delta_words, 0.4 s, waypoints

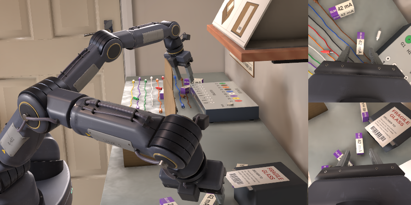R 77 427 854, 24 74 62, 93 1 -37, 60. L 107 418 1905, 27 93 26, 70 0 -72, 60. Base. Camera 483, -1 26 96, 100 5 0

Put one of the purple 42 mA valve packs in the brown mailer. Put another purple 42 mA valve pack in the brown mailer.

R right 13 down 35 away 31 tipaway 0 close 7 L right 17 down 44 away 13 ccw 2 close 7 B500500500
